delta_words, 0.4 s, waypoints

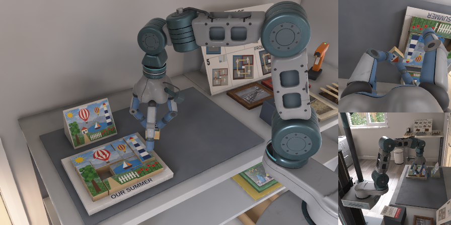R -17 555 719, 0 100 0, -100 0 5, 20, tips 0 -19 156, 97 0 156, 0 19 157, -98 0 156. Camera 655, 3 58 81, 100 -5 0

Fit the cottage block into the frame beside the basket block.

R left 77 down 4 near 90 cw 35 close 15t500511495i500500500m500482491r500500500
